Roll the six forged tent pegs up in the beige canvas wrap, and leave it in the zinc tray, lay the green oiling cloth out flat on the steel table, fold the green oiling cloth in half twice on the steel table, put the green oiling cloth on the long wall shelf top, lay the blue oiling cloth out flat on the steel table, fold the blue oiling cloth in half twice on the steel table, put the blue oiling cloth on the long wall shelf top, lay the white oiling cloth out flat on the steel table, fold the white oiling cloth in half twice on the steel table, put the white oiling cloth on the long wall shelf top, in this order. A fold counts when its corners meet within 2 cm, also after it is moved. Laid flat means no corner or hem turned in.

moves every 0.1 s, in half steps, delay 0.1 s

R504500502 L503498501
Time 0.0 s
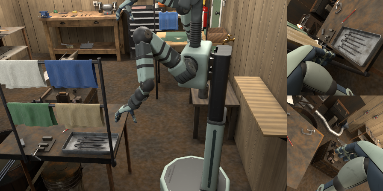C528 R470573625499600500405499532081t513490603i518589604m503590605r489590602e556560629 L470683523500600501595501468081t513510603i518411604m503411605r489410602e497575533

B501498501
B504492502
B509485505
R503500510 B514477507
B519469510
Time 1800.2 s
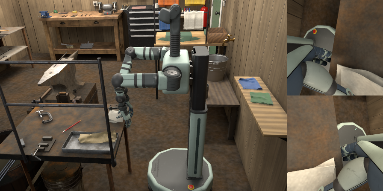C528 R452752645456586473579551535081t512489603i518590604m504589605r490590602e472646683 L451752617462586535430449549081t513510603i518411604m503410605r489410602e460650572

R503506498501502502500i500499501m499500500 L502506499
R504502500499502503500t500503501i500497501m500498500r500497500 L502502499t500498501i500502501m500502500r500503500
R506500499m500498500r500498500 L504500500501500502500t500497501i500506502m500501500r500504500
R506498499498500504500t500505501i500499500r500499500 L505500502502500503500t500490502i500509502m500502500r500507500
R507498496498500505500t500506502i500501500r500497500 L508498502503498505500t500497501i500502500m500503500r500502500
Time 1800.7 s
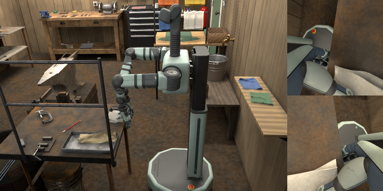C528 R453753644455585473578552534081t512490603i518585605m503587605r490587602e472647683 L451753617462585536430448549081t512510603i518413605m503412605r489413602e460650572

R507498496498502505500t500510502i500499500m500498500r500494500 L510498501t500494501i500501500r500502500
R507498496498500504500t500504500i500502499r500500499 L508500502502500503500t500485503i500506501m500505501r500504500
R508500498498500504500t500504500i500499499m500495500r500499500 L508500502505500504500t500496500i500502500m500502500r500503500
R508500498498500505500t500503500i500501499m500495500r500497500 L508500502505500504500t500499500i500501499m500504500e501508486
R507500496498500505500t500505500i500501499m500495500r500495500 L507500501503500505500t500494501i500499500m500501500r500502500
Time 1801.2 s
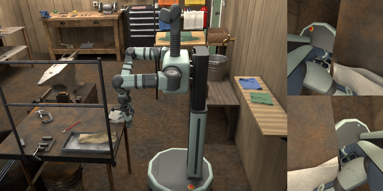C528 R454752643451582472576556532075t512495604i517581607m503584605r490584602e472646685 L453753618458582538432444547072t513504605i518422606m503417606r489419602e460650570

R507498496497500506500i500503498m500496500r500496500 L507500501503500505500t500499500i500499500
R508498498497500506500t500506500i500502498m500496500r500496500 L508498502503500505500t500496500i500502500m500503500r500504500
R508498498497502506500t500504501i500502499m500499500r500498500 L508498502503500505500m500504500
R505498497497502506500t500511501m500497500r500498500 L508498502506500506500t500496500i500502500m500504500r500504500
R507500496497500506500t500503500i500503499m500498500 L507498501506500506500t500496500i500503500m500504500
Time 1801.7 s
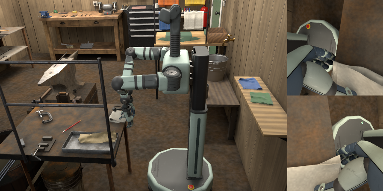C528 R456752642445578470572562530066t513501604i517581606m504578605r490578602e472646687 L454752619453579541435438545067t513501605i518422606m503421606r489423602e460651568

R508500498495500507500t500504500i500499499m500495500r500495500 L507498501504500507500t500496500m500505500r500504500
R508500498496500509500t500504500i500494499m500495500r500495500 L508500502505500509500t500496500i500503500m500505500
R508500498496500509500t500505500i500491500m500495500r500495500 L508500502507498508500t500496500i500503500m500505500r500504500
R508500498496500509500i500495500r500496500 L507498501507498508500t500496500m500505500
R508498498496502509500t500504500i500495500m500496500r500496500 L507498501507500508500t500496500i500503500m500505500r500504500
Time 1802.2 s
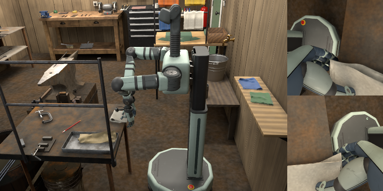C528 R457752642440573467567569527055t513506605i517574605m504571605r490572602e473647689 L456752619448573545439432541056t513496605i518426606m503428606r489429602e460652565

R507500496494502510500t500505500i500495500 L508500502508500509500t500496500i500503500
R507500496493500513500i500495500m500496500r500497500 L507500501507500512500t500496500m500504500r500504500
R508500498493500513500t500504500i500495500r500497500 L508500502507500512500t500496500i500503500
R508500498493500513500t500507500r500495500 L508500502509500511500t500496500i500503500m500503500r500503500
R506500499495500512500t501516498i500492499m500496499r500495500 L507500501509498511500t500496500i500504500
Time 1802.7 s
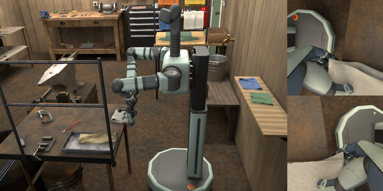C528 R458752641432564464560577523044t513510605i517567605m504566605r490567602e474649692 L457752620442565549446424536046t513491605i518431606m503434606r489434602e460654563

R505500497496502509500t500502500i501498500m500498500r500499500 L506500499508498509500t500495500i500504500r500502500
R506500499497500506500t500502500i500499500r500499500 L504500500506500506500t500497500i500502500m500502500r500503500
R504502500498500504500t499500500r500501500 L503500501502500503500t501487498i500507499m500506499r500506500
R502500499t500501500 Lt500498500i500502500m500500499r500500501
Rt500502500 Lt500499500r500498500
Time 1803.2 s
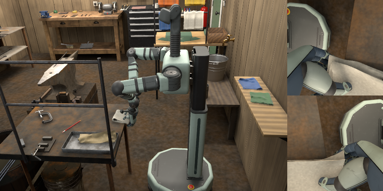C528 R459752640428558462555581520039t512513605i517564605m504564605r490564602e474651693 L458752620437558552451419531035t513485604i517437605m503439605r489439602e461655561

Lm500497500r500497500
hold
Lt500498500
Rt500503500
hold
Lt500497500
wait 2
Rt500503499 L503500501
Li500502499r500501500
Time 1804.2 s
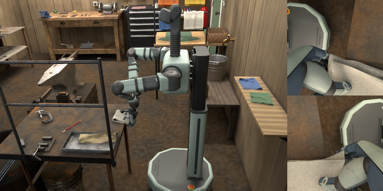C528 R459752640428558462555581520038t513514605i517564605m504564605r490564602e474650693 L458752620437558551450419531038t513486605i517436606m503436605r489436602e461655561

L504500500501500502500i500500499m500501501
Rt500502500r500499500 L506498499i500501500
R503500501501500502500r499500500 L506498499499500503500t500493499i500503500m500501500r500504500
L504498500t501487498i500507499m500503499r500506500
Lt501485497i500508499m500504499r500506500
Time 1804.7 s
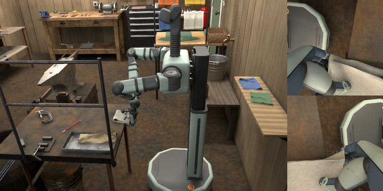C528 R459752640427558463554582520038t512514604i517564605m504564605r489564602e474651693 L459752620436557552452418531032t512484604i517441605m503438605r489440602e461656562

R502498499t501503500 Lt501488498i500505499m500503499
R499496498502500499500r501500500 L502500499496500500500t501493499i500501500m500501500r500500501
R499494498506500499500 L499498498493500499500t500498500i500495501m500498500r500496500
R497490499508500498500 L495492498492500498500t500503500i500492501m500496500r500494500
R497486499508500498500r500499500 L494488497494500497500i500493501m500497501r500495500
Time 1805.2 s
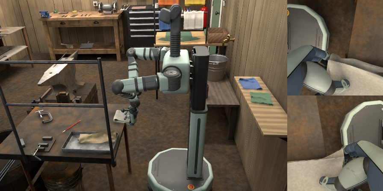C528 R459751640428560464555580523036t513516604i517564605m504564605r490564602e473649691 L459751620436559549451420534030t512482604i517441605m503438605r489439602e460654564

R499486498506500499500t500499500m500499500 L495486498495500498500t501503500r500497500
R501486497506500499500t500499500i501499500 L497486499496500500500t501501500i500499500r500499500
R502484499t500503500r500496500 L500484500
R502484499t500501500m500499500r500499500 L502484499t500499500i500501500m500501500r500502500
R503486501t500503500i500498500r500498500 L503486501r500501500
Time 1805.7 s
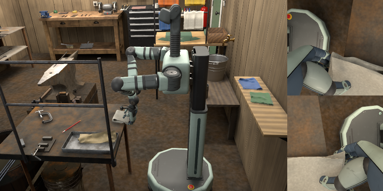C528 R459747640429562467556579527033t513517604i518563605m504563605r490561602e473645688 L458747619437561548451421537035t513484604i517437605m503437606r489437602e460651565

R504490500t500509498i499494499m500497499r500496500 L504490500i500502500m500502499r500502500
R504494500t500501500i500498500m500497500r500499500 L504494500499500498500t500498500r500503500
R503498501501500497500t500503500i500499500m500499500r500498500 L502496499496500498500t500491499i500505499m500503499r500506500
R503498501502500495500t501510498i500495500m500497500r500497500 L502498499496500498500t500498500i500503500m500503500r500503500
R503498501502500496500t500500501i500499500m500498500 L502498499498500497500t500497500i500504500m500504500r500503500
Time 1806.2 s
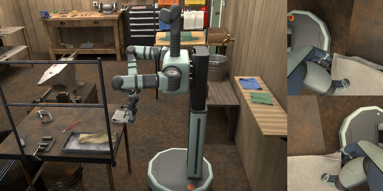C528 R459746640430563467557577527023t513524604i518558605m504560605r490558602e473644688 L458746619438563546450422538025t513479604i517442605m503440605r489443602e460649566

R503500501502500496500t500500501i500497501m500496501r500497500 L503498498498500497500t500498501i500503501m500504501r500502500
R503500501502500496500t499499501i500497500m500496500r500497500 L503500498497500495500i500505500m500504500r500504500
R503500501502500496500t500502500i500496500m500495500r500497500 L503500498497500495500t500496500i500504500m500505500
R505500502502500495500t500503499m500499499r500496500 L503500498496500498500t500497499i500503499m500501500r500504500
R505500502502500495500t501511497i500494499m500497499r500496500 L503500498496500498500t501488497i500507498m500503499r500506500
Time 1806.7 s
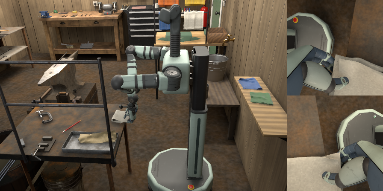C528 R460746640432566469560575528017t513525604i518554605m504555605r490554602e473644687 L459746619440566545447425540017t513476605i517447605m503446605r489446602e460649566

Rt500501500i500498500m500498500r500498500 Lt500498500i500503500m500502500r500503500
R503500501502500499500t499501501i500496500m500496501r500496500 L504500500499500498500t499499501i500502501m500504500r500503500
R503500501502500499500r500495500 L503502498498500497500t499500502i500502501m500504501r500503500
R503500501501500497500t500502501i500496500m500495500r500495500 L503502498t499497500i500505500m500504500r500506500
R503500501501500497500t500504500i500496500m500495500r500495500 Lt500495500i500506500m500505500r500506500
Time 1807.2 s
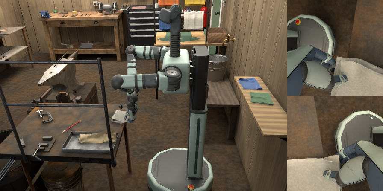C528 R460746641434569469562573529008t512529604i518549605m504551605r490548602e473643687 L459747618442569544445427541008t513471605i517452606m503451605r489452603e460649567

R503500501t500505500i500496500m500495500r500495500 Lt500494500i500506500m500505500r500506499
R503500501t500506500i500495500m500495500r500495500 L503500498499500498500i500507499m500505500r500506499
Rt500507500i500494500m500494500r500494500 Lt500495499i500508498m500506500
Rt500504499i500493499m500494499 Lt500496498m500507499
Ri500492498m500493499 Lt500493498i500504499
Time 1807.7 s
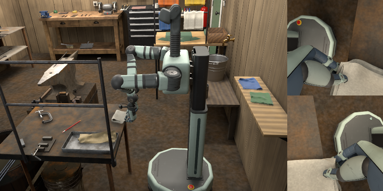C528 R460747641435569470563572529003t513530606i518546607m504545607r489540603e473644687 L459747618443569543444428542004t513472606i518457606m503456607r489460602e460649567

Rt501517495i499492497m500496497 Lt501479494i499509497m501504497
Rt502529490i498488495m500494496 Lt503469488i498514494m501506496
Rt504538483i497483491m500492494 Lt504463483i497518491m501508494
Ri498481491 Li497519491
R503502501502500499500
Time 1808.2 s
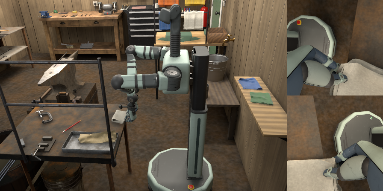C528 R460746641434569469563572529001t512531606i518546606m501543606r489539603e473643687 L459747618442569543444428542001t512471606i518457606m503457606r489460603e460649567

R503502501 Lm501509495
hold
hold
R503496501 L500496500
R500490500 L500488500
R496478500498502501500 L498478501501498502500
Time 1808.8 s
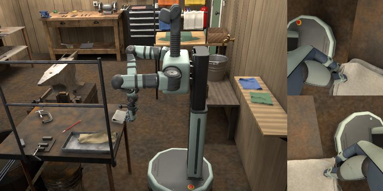C528 R460746641435569470563572530000t512532606i518546606m501543606r489539603e473643687 L459746618442569543444428542001t512470606i518457606m502457606r489460603e460648567

R496466500 L494466501502498503500
R496458500499504503500 L491456500502496503500
R491452500499504503500 L493450499502496503500
R491448500499502503500 L494448501
R491448500499502503500 L491448500
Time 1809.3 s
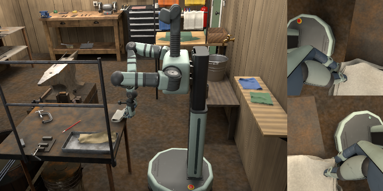C528 R458736641433568471562573527000t512532606i518546606m501543606r489539603e474634689 L457736618440567543445426539001t512470606i518457606m502457606r489460603e461639564

R491448500e511468515 L490448503
R491448500500500500500 L489448501
R491448500501498497500 L491448500e508470486
R491448500 L493448499499502498500
R493446499 L494448501
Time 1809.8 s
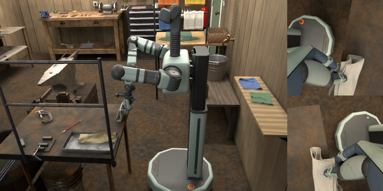C528 R456724642433568471562573527000t512532606i518546606m501543606r489539603e477626692 L454724618440567543445426539001t512470606i518457606m502457606r489460603e463631562

R496446500500498500500 L494446501
R497448499 L497448499
R497448499502498499500 L498448501499500498500
R497448499 L498448501
R497448499 L497446499
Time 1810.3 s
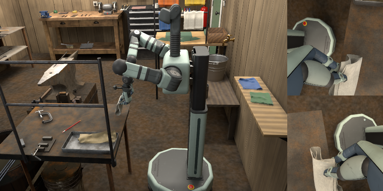C528 R454708641434569470562573529000t512532606i518546606m501543606r489539603e483614694 L453708619441569543444427540001t512470606i518457606m502457606r489460603e467620558

R499448498 L499446498500502500500
R499448498499500498500 L500448500
R499452498 L499454498
R499460498502498499500 L499462498497500499500
R500474500 L500472500
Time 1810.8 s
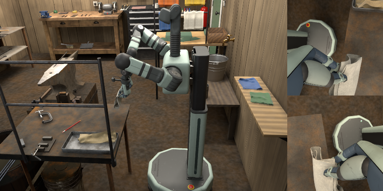C528 R453695641435569470563572529000t512532606i518546606m501543606r489539603e489607696 L452695618442569544445427541001t512470606i518457606m502457606r489460603e471612556

R502484499 L503484501e499500498
R500492500 L502492499e497504495
hold
hold
hold
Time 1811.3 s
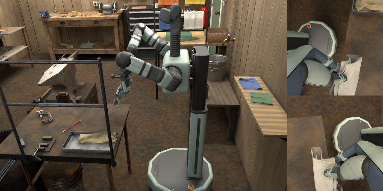C528 R453692641435570470563572530000t512532606i518546606m501543606r489539603e489606695 L452692618442570543444428542001t512470606i518457606m502457606r489460603e472611555

hold
hold
R502498499
R502494499 L503494501
R502484499e498492504 L503484501e499488498
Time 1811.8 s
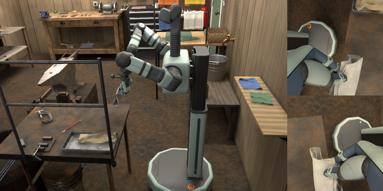C528 R453692641435570470563572530000t512532606i518546606m501543606r489539603e489605695 L452692618442570543444428542001t512470606i518457606m502457606r489460603e472611555

R503470501e496478505 L503470501e499474498
R503458501e499464503 L503458501e499462498
R504450500e503456501 L503450501e503456498
R503452498e503458501 L502452499e501458497
R502458499e498462501 L502458499e499462498
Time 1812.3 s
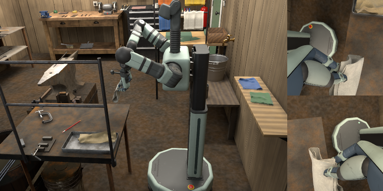C528 R453683641435570470563572530000t512532606i518546606m501543606r489539603e490598696 L452684618442570543445428542001t512470606i518457606m502457606r489460603e472603555

R502460499e498462501 L500462500e499462498
R500462500e498462501 L501462502e498462501
R503462501e498462501 L503460501e499462498
R503460501e498462501 L504458500e499462498
R503460498e497462499 L503462501e499462498
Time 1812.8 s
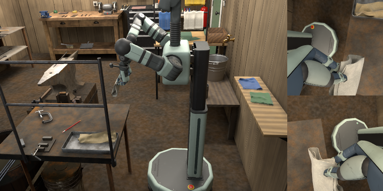C528 R453672641435570470563572530000t512532606i518546606m501543606r489539603e490586696 L452672618442569543444428542001t512470606i518457606m502457606r489460603e472591555

R502460499e497464499 L502462499e497464499
R502460499e498462501 L502460499e499462498
R503460501e498462501 L503458501e499462498
R503460501e498462501 L503460501e499462498
R503460501e498462501 L503462501e497462499
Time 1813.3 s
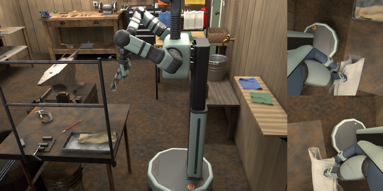C528 R453661641435570470563572530000t512532606i518546606m501543606r489539603e490575696 L452661618442569543444428542001t512470606i518457606m502457606r489460603e472580555

R502466499e495466498 L502468499e496466500
R502480499e492474498 L502478499e494474501
R502492499
L503498501
hold
